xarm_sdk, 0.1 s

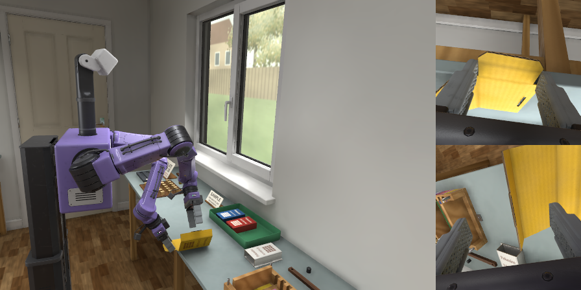R 456 -119 902, 2 -60 -80, -3 80 -60, 91. L 358 -48 779, 50 3 -87, -5 100 0, 69. Base. Camera 136 -1164 1486, 35 91 -22, 93 -35 4
right.set_servo_cartesian([456.4, -118.8, 901.9, -143.1, -0.1, -177.7])
right.set_gripper_position(826)
left.set_servo_cartesian([357.7, -47.8, 778.7, -179.9, 30.0, -176.9])
left.set_gripper_position(627)
base.move(0.0, 0.0, 0.0)

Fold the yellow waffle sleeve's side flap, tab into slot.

right.set_servo_cartesian([458.0, -178.7, 915.2, -156.4, 0.0, -178.2])
left.set_servo_cartesian([357.0, -48.9, 779.1, -180.0, 30.0, -176.9])
left.set_gripper_position(595)
